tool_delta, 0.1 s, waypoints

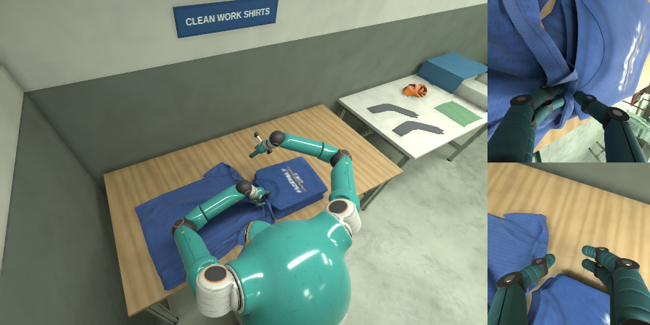R 98 920 855, -36 84 40, 65 -8 75, 40, tips 0 -29 145, 12 28 146, -12 28 146. L 152 1029 622, 50 83 26, 74 -56 38, 14, tips 0 16 146, 12 -15 147, -12 -14 147. Base. Camera 1099, 3 76 65, 100 -4 0

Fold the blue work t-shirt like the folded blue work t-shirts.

R511488508500499515499t500501500i500500500m500500500 L501497501501500501486t500492500i500508500m500508500 B499500500
